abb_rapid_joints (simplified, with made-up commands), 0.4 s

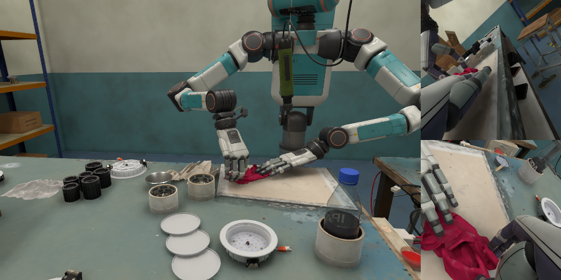R joints 23 56 -31 115 57 -74 4, 434 -249 814, -20 -13 -97, 80 55 -24, 35, tips 15 22 122, 21 73 123, 4 72 123, -13 73 120, -28 75 108. L joints 51 34 -93 111 34 -26 15, 348 -93 745, 8 -28 -96, -24 93 -29, 26, tips 56 -104 74, 26 -140 92, 4 -150 97, -17 -141 92, -40 -120 81. Torso joints 390. Camera 1183 -226 1148, -95 -12 -30, -12 99 -1
T_ROB_R: MoveAbsJ [23.5,55.6,-31.0,115.4,56.5,-74.4,4.0], v10, fine, tool0;
T_ROB_R: g_MoveTo 35.2;
T_ROB_R: Set_thumb [14.6,22.3,122.3];
T_ROB_R: Set_index [21.3,72.6,123.3];
T_ROB_R: Set_middle [3.7,72.4,122.8];
T_ROB_R: Set_ring [-12.6,72.6,119.7];
T_ROB_R: Set_little [-27.7,74.7,107.7];
T_ROB_L: MoveAbsJ [51.0,34.0,-93.3,110.7,33.6,-25.8,15.4], v10, fine, tool0;
T_ROB_L: g_MoveTo 26.1;
T_ROB_L: Set_thumb [55.6,-103.9,74.4];
T_ROB_L: Set_index [26.5,-140.3,92.3];
T_ROB_L: Set_middle [3.9,-149.7,96.9];
T_ROB_L: Set_ring [-17.3,-141.1,92.5];
T_ROB_L: Set_little [-39.8,-120.1,81.4];
Set_torso [390.2];

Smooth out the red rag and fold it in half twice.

T_ROB_R: MoveAbsJ [18.7,60.2,-28.8,117.5,58.3,-70.7,3.5], v80, fine, tool0;
T_ROB_R: g_MoveTo 35.0;
T_ROB_R: Set_thumb [14.9,22.6,122.1];
T_ROB_R: Set_index [21.0,71.9,123.5];
T_ROB_R: Set_middle [3.8,72.5,122.8];
T_ROB_R: Set_ring [-12.9,72.9,119.1];
T_ROB_R: Set_little [-28.3,74.7,107.6];
T_ROB_L: MoveAbsJ [51.1,33.8,-93.4,110.6,33.8,-26.5,15.5], v10, fine, tool0;
T_ROB_L: g_MoveTo 23.9;
T_ROB_L: Set_thumb [55.5,-103.8,73.9];
T_ROB_L: Set_index [27.0,-139.7,92.7];
T_ROB_L: Set_middle [3.9,-144.7,102.9];
T_ROB_L: Set_ring [-17.4,-141.5,92.1];
T_ROB_L: Set_little [-39.7,-119.6,81.8];
